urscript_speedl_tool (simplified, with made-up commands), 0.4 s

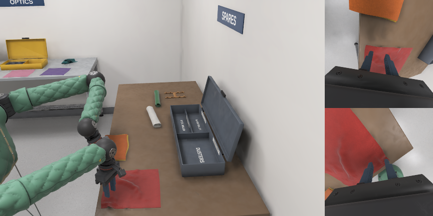R -234 811 935, 0 100 1, -42 0 -91, 33. L -278 818 1163, 41 91 0, 91 -41 4, 33. Base. Camera 1686, -1 42 91, 100 2 0

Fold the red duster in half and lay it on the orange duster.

right: speedl(in_tool([0.041, -0.022, -0.033, 0.00, 0.00, 0.65]), a=5)
right: rq_move(179)
left: speedl(in_tool([-0.004, 0.071, -0.006, 0.26, 0.04, 0.00]), a=5)
left: rq_move(179)
set_base([0.000, 0.000, 0.000])
